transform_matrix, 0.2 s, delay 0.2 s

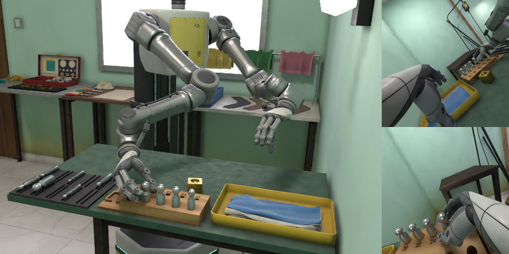R 597 -591 844, 84 12 -52, 17 -98 5, 39, tips 14 23 134, 26 78 135, 7 79 135, -11 43 71. L 716 -213 928, 13 -48 -87, -24 84 -49, 93, tips 10 4 133, 25 -106 136, 6 -106 136, -11 -107 132. Base. Camera 1356 -1152 1303, -69 66 -28, 69 73 2
right matrix: 0.510 0.170 0.844 0.597 0.131 -0.984 0.118 -0.591 0.850 0.050 -0.524 0.844; gripper: 0.039; thumb: 0.014 0.023 0.134; index: 0.026 0.078 0.135; middle: 0.007 0.079 0.135; ring: -0.011 0.043 0.071
left matrix: -0.962 -0.239 0.133 0.716 -0.273 0.836 -0.477 -0.213 0.003 -0.495 -0.869 0.928; gripper: 0.093; thumb: 0.010 0.004 0.133; index: 0.025 -0.106 0.136; middle: 0.006 -0.106 0.136; ring: -0.011 -0.107 0.132
base: 0.000 0.000 0.000

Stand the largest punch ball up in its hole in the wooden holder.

right matrix: 0.542 0.146 0.827 0.558 0.103 -0.989 0.107 -0.598 0.834 0.027 -0.551 0.864; gripper: 0.040; thumb: 0.014 0.022 0.134; index: 0.026 0.079 0.135; middle: 0.007 0.078 0.135; ring: -0.011 0.044 0.071
left gripper: 0.094
